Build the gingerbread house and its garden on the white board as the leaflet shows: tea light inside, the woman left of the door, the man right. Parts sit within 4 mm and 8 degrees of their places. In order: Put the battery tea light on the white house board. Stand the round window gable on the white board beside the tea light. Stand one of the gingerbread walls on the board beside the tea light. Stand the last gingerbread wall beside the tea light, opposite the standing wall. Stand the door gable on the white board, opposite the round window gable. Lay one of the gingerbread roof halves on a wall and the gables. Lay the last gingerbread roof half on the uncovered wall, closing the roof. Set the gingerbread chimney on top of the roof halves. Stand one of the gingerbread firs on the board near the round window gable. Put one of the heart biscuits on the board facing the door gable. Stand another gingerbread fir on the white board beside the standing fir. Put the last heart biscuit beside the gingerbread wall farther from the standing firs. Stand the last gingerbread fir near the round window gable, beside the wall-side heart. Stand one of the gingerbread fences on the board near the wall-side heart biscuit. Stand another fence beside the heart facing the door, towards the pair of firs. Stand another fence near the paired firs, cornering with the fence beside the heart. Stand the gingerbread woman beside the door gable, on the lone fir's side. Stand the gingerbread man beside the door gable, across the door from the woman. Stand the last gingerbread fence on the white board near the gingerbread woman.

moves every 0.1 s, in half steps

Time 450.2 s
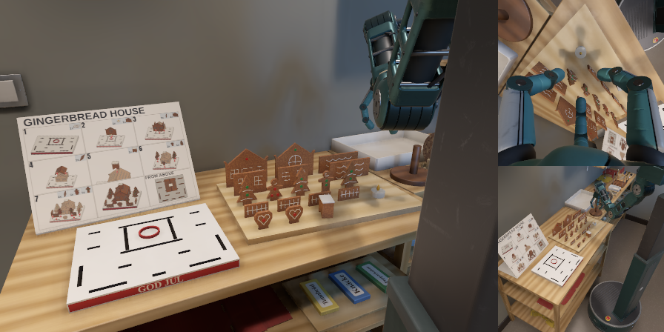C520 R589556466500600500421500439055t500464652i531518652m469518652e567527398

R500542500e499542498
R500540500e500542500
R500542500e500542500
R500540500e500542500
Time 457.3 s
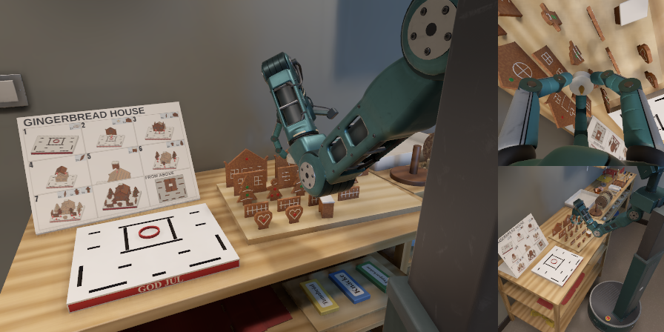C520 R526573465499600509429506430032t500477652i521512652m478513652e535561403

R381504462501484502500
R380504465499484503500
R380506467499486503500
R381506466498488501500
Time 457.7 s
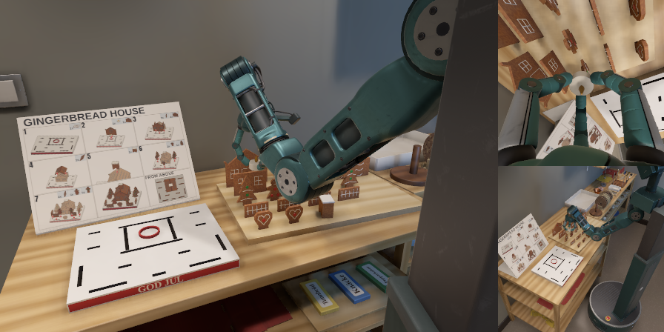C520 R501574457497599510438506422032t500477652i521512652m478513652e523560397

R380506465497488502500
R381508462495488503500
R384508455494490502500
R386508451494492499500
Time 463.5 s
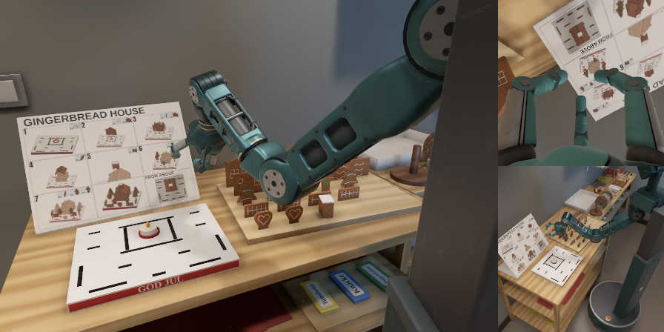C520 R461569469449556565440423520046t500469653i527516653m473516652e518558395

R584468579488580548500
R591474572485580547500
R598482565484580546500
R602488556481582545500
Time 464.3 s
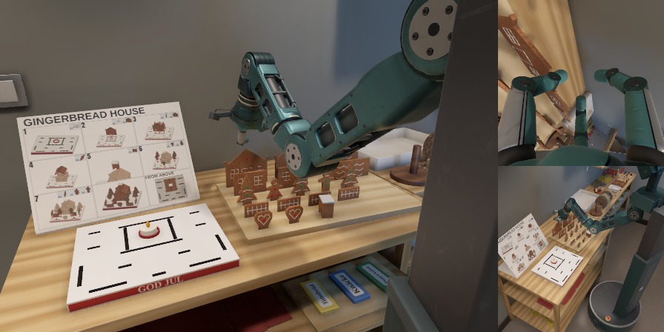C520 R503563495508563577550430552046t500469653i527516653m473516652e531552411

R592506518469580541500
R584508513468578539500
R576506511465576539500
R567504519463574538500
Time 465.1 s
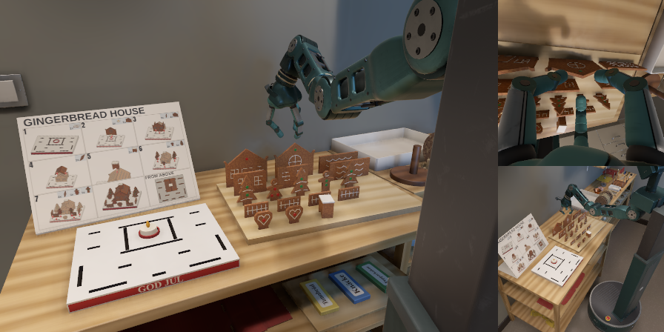C520 R532568503520597513597482486046t500469653i527516653m473516652e548527431

R517538508489522509500
R507534500495510503500
R503516501498502501500
hold
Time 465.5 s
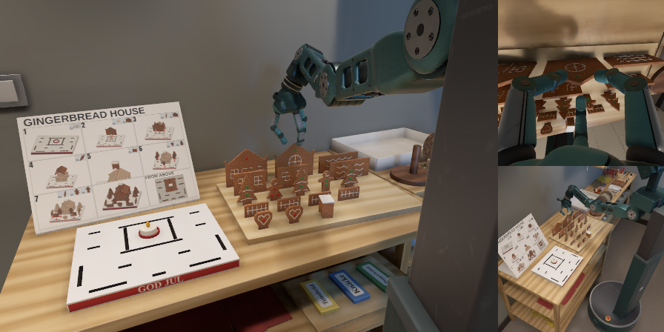C520 R535574504517598505596485477046t500469653i527516653m473516652e550523433

hold
R500514500501498502500t500501500i499499500m501500500
R503526501500498504500t500505500i495497500m504498500
R503532501
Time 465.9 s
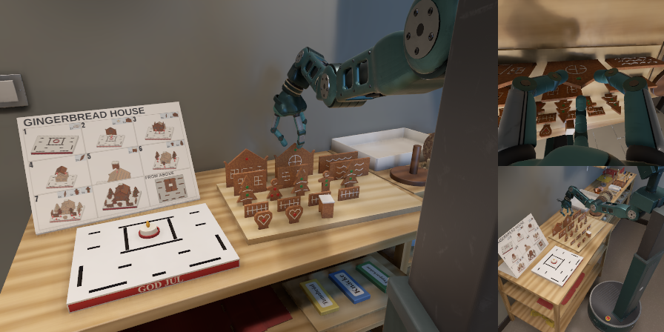C520 R535576504515599505597486478043t500470653i526515653m474515652e551524432

R501530502t500505500i495497500m504498500
R500518500t500505500i495497500m504498500
R500506500t500505500i495497500m504498500
Rt500505500i495497500m504498500
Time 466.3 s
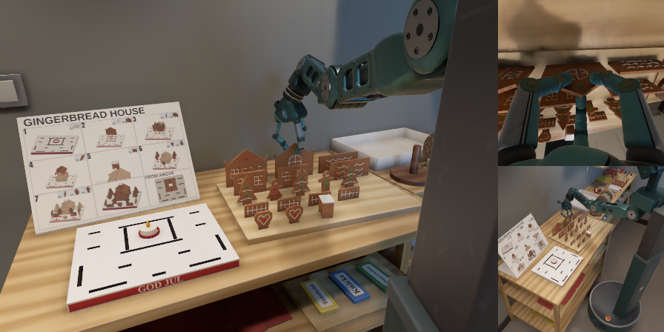C520 R535580505515599505597487478030t500477653i520511653m479512652e551524432

Rt500505500i495497500m504498500
R500498500t500505500i495497500m504498500
Rt500505500i495497500m504497500
Rt500505500i495497500m504497500
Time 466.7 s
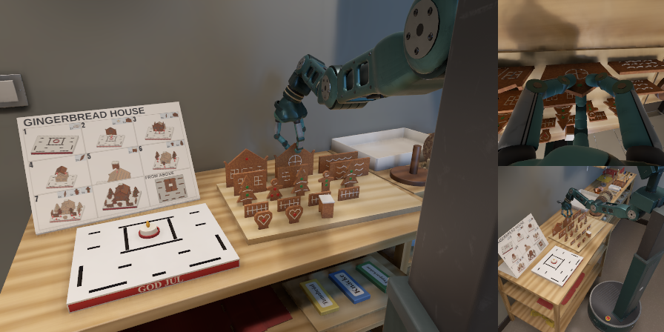C520 R535580505515599505597487478018t500483653i514508653m483510653e551524432

Rt500505500i495497500m504497500
Rt500505500i495497500m505497500
Rt500505500i495497500m505497500
Rt500506499i499499499m500500499
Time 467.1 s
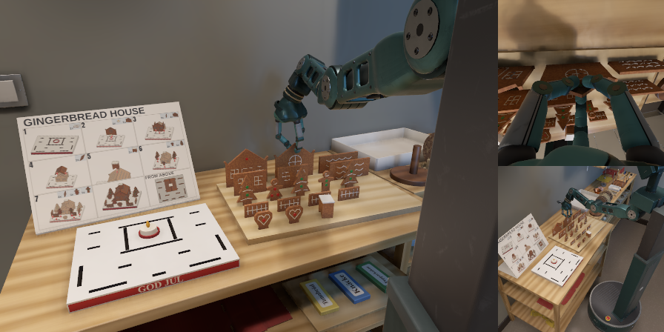C520 R535580505515599505597487478008t500489653i509505654m487508653e551524432

Rt500506500m500500499
Rt500502499i496498498m504498498
Rt500504497i491495496m510494496
Rt500508495i487492493m515491493
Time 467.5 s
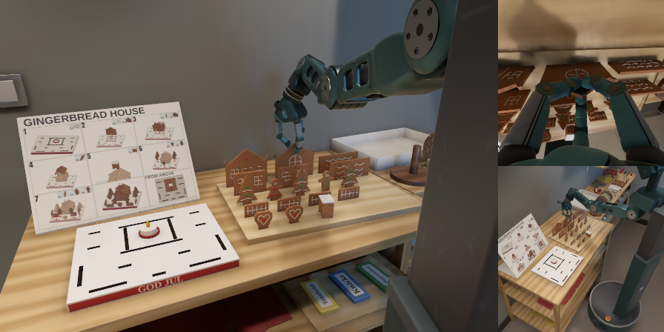C520 R535580505515599505597487478005t500492653i507504652m487508653e551524432

Rt500510494i485491491m517490491
R500496500m516491491
R500474500
R498446501
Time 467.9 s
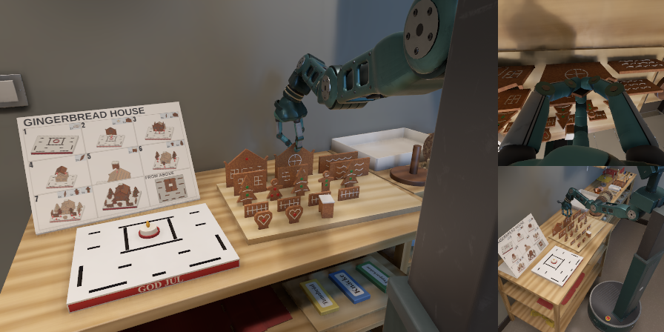C520 R535579504515599505597487478002t500493652i506503652m488507653e551524432

R495418503
R490398504
R482382497
R467382485
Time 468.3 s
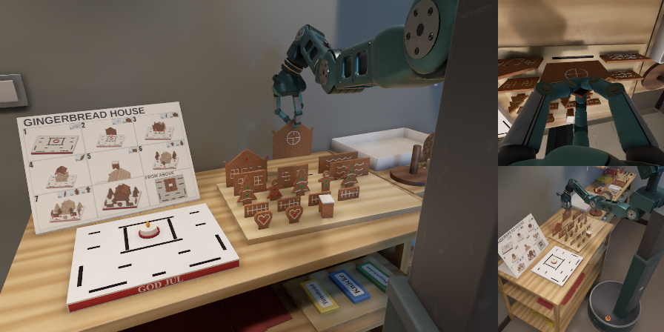C520 R533558505514599506597487478002t500493652i506503652m488507653e550515434

R442400468497498499500
R418428453496498498500
R402472439495500496500
R396508433495500496500
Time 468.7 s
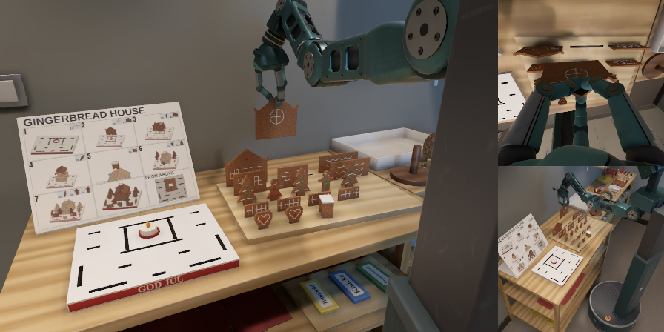C520 R517542495516599504597486479002t500493652i506503652m488507653e540514433

R397528428493498497500
R401532426
R401534423496500498500
R400534424496500498500
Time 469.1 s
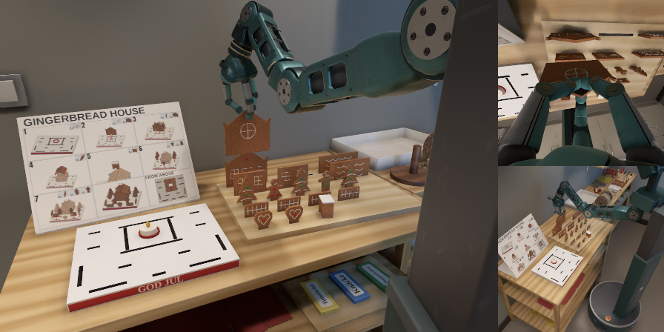C520 R496549479518598501597483480002t500493652i506503652m488507653e526525425

R397534428497498499500
R397534431497498499500
R394532434497498499500
R392530438498498501500
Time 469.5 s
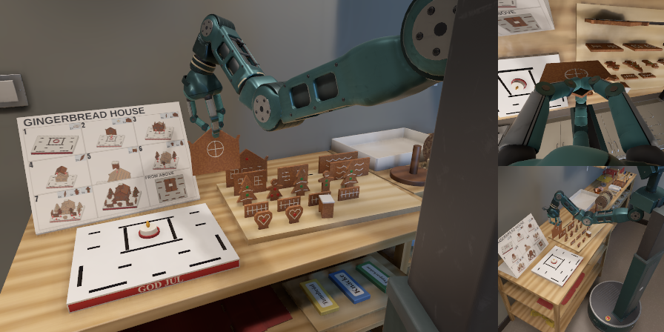C520 R474556463519598500597481482002t500493652i506503652m488507653e513530415

R391532437498498501500
R393532436498498501500
R394530434500498500500
R397532431500496500500
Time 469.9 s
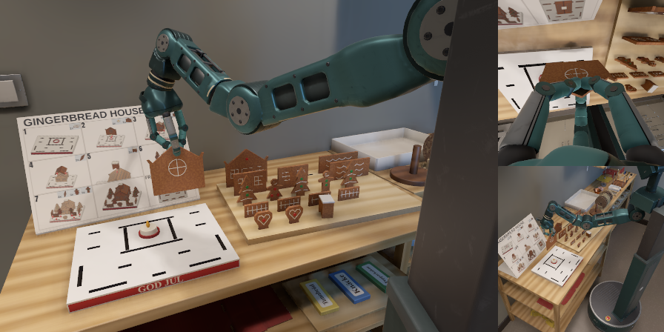C520 R451563449519598499597481483002t500493652i506503652m488507653e502528406

R407536429501496502500
R423538435501496502500
R454534461
R481524486
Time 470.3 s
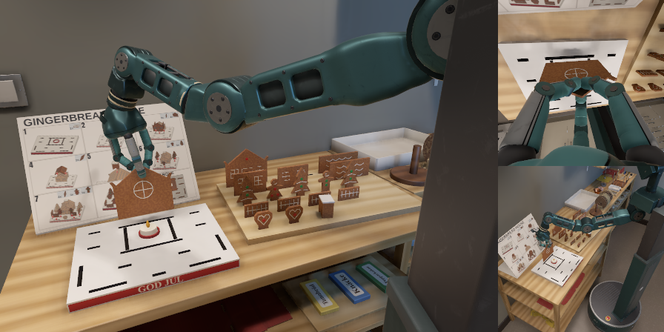C520 R434571436520598499597480486002t500493652i506503652m488507653e494525397

R497516499501500502500
R500510500
R502504499
hold
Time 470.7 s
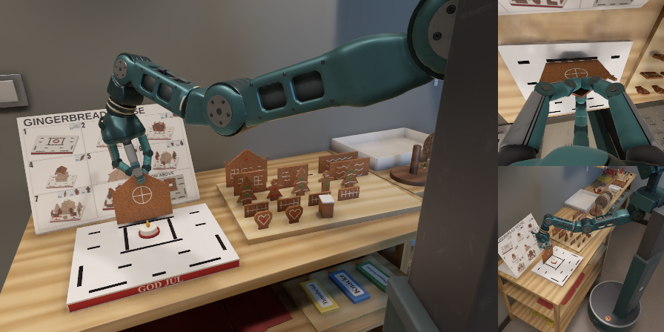C520 R434574436519598500597481486002t500493652i506503652m488507653e494527397

hold
hold
hold
hold
R500502500503500501500
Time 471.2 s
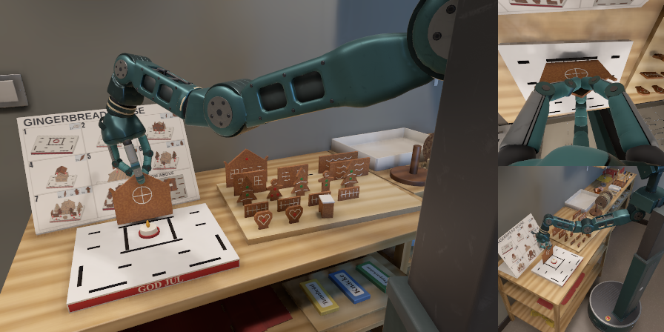C520 R434574436519598500597481486002t500493652i506503652m488507653e494527397

R502506499504500502500
R503508498505502504500
R504510500
R503510501502500499500
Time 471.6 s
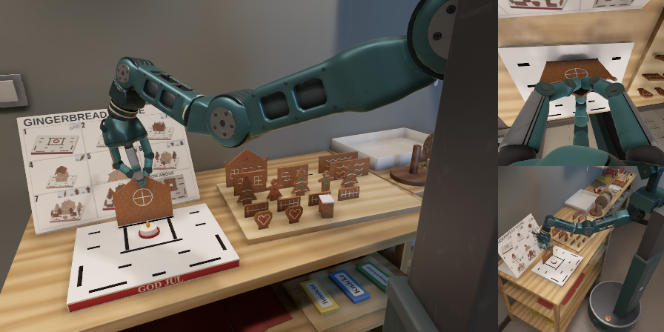C520 R435575436517599502597484485002t500493652i506503652m488507653e495531395

R500510500
R500510500
R500512500
R500512500
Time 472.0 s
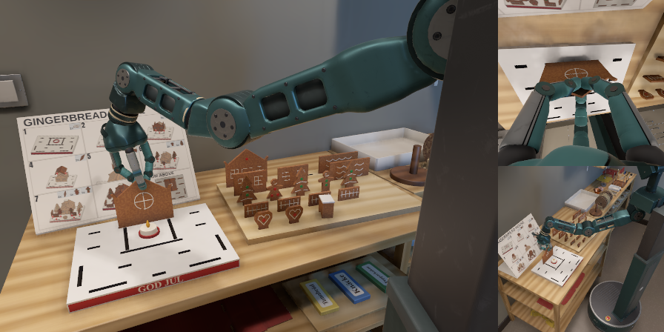C520 R435578436518598503597483485002t500493652i506503652m488507653e495532395

R500510500
R502508499
hold
hold
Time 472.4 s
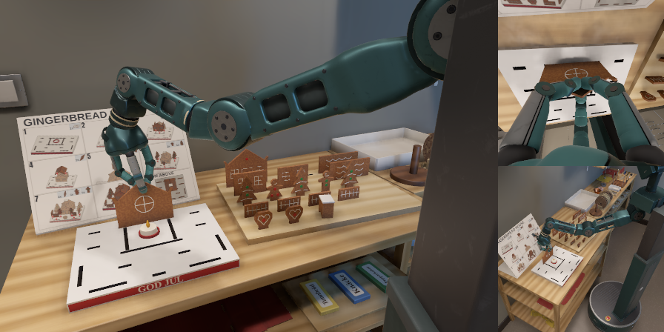C520 R435580436518598503597483485002t500493652i506503652m488507653e495532395

R500498500
Rt500505497i491495494m511494494
Rt500497499i501501498m503498497
R500498500t500490500i509505500m497502499
Rt500490501i510506501m496502500
Rt500490501i510506501m496502500
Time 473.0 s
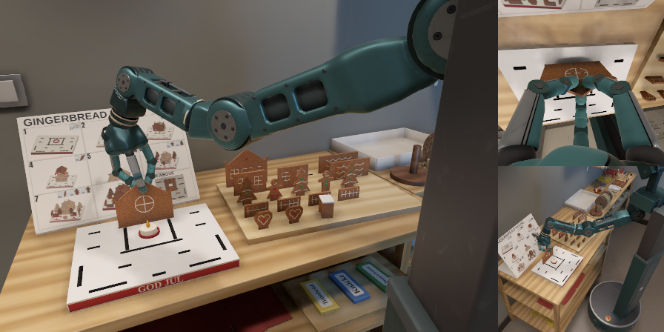C520 R435579436518598503597483485014t500484652i512507652m486508652e495532395

R500496500t500496501i505503501
R500476500t500494500i506504500m494504500
R505458504t500494500i505503500m494503500
R522462524499502503500
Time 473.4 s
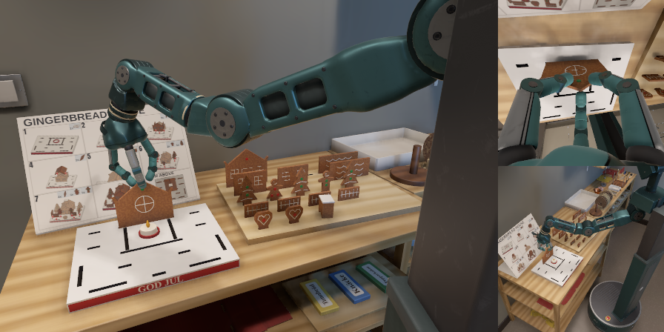C520 R435575436518598503597483485029t500477652i520511652m480511652e495531396

R546480547497502502500t500498500
R572498565495504503500
R588510579494504506500
R598518580495504508500
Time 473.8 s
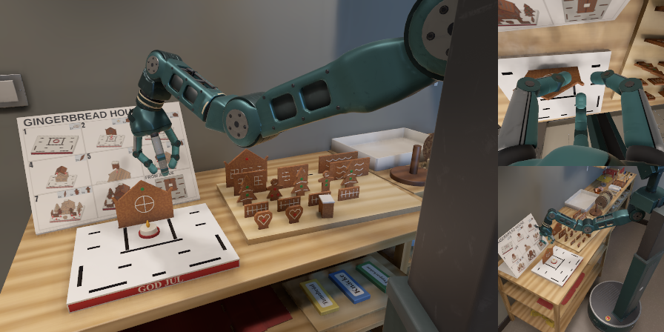C520 R448573449514599500597486483034t500475652i522513652m478512652e503534404

R602518575497504507500
R605516568500504507500
R608514562500504507500
R612516557501504509500
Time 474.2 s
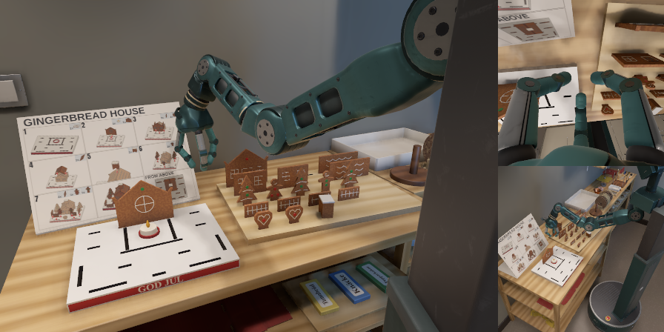C520 R470577464508600498598491480034t500475652i522513652m478513652e518541411

R614516553501502509500
R616518545501502509500
R608518536503502508500
R576520523503502505500
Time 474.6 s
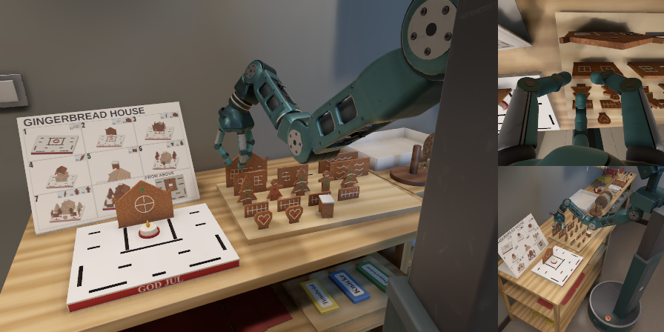C520 R494580475501600500598499478034t500475652i522513652m478513652e534548415

R538520511
R512514504500500500500
hold
R500500500
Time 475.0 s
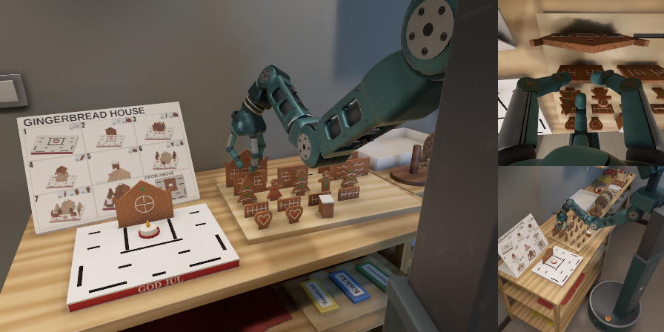C520 R499583476500600500598500478034t500475652i522513652m478513652e537550415

hold
hold
hold
R500512500t500505500i496498500m504498500
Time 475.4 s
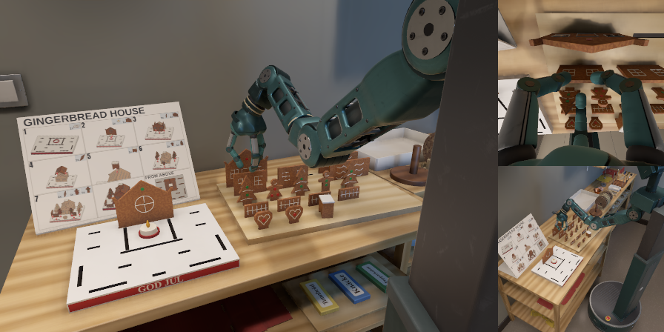C520 R499583476500600500598500478034t500475652i522513652m478513652e537550415

R500526500
R502534499t500505500i496498500
R500530500t500505500i496498500m504498500
R500518500t500505500i496498500m504498500
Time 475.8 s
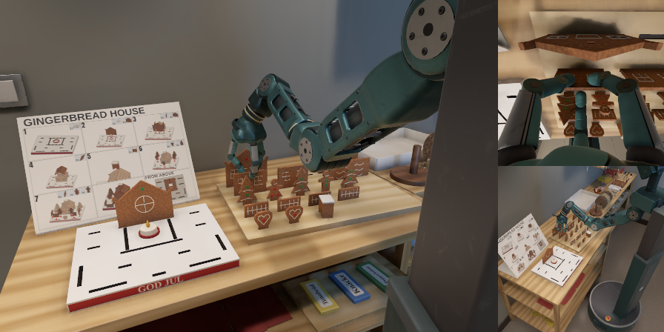C520 R499589476500600500598500478023t500481652i518510652m482510652e538552413

Rt500505500i496498500m504498500
Rt500505500i496498500m504498500
Rt500505500i496498500m504498500
Rt500505500i496498500m504498500
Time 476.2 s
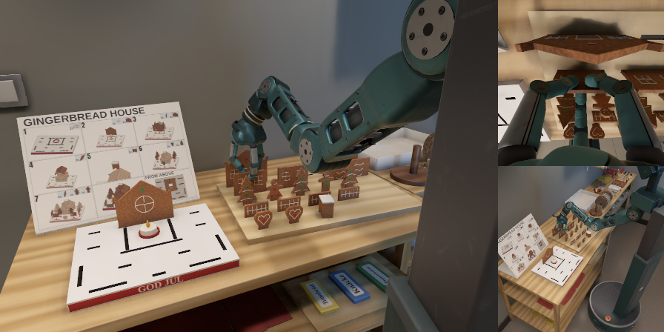C520 R499590476500600500598500478013t500487653i513508652m486508653e538552413

Rt500505500i496497500m501500500
Rt500499500i496497500
Rt500499499i495497499m500500499
Ri495497499
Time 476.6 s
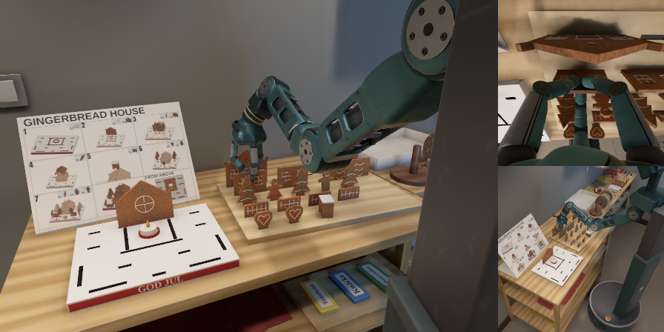C520 R499590476500600500598500478009t500488653i509505653m486508653e538552413

Ri495497500
Rt500502499i497498498m504498498
Rt500506498i493496495m509495496
Rt500510495i488493491m514492492
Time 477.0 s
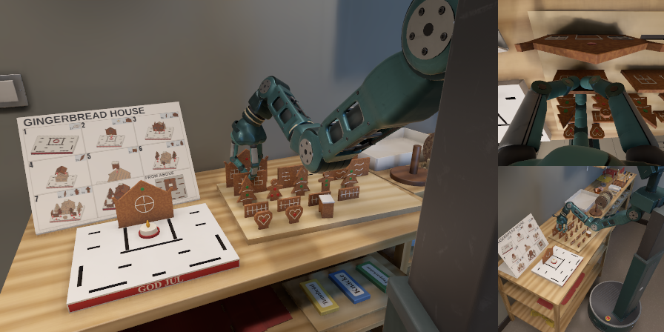C520 R499590476500600500598500478006t500490651i507504652m486508652e538552413

R500496500t500509495i487493491m515491492
R500474500
R500452500502498499500
R501450494512490492500
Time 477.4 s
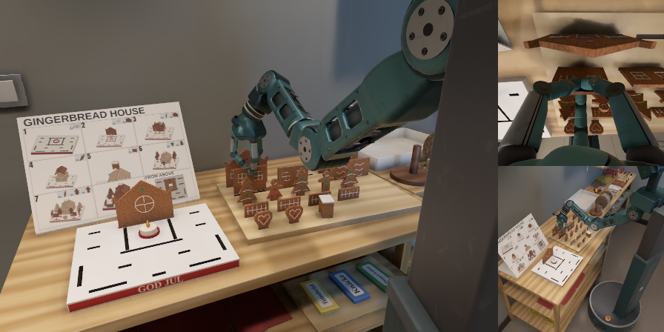C520 R499585476500600501598500479003t500492650i506503651m487508652e537551414

R502460489523478483500
R504464483534466471500
R502466480541458464500
R503464479545456462500
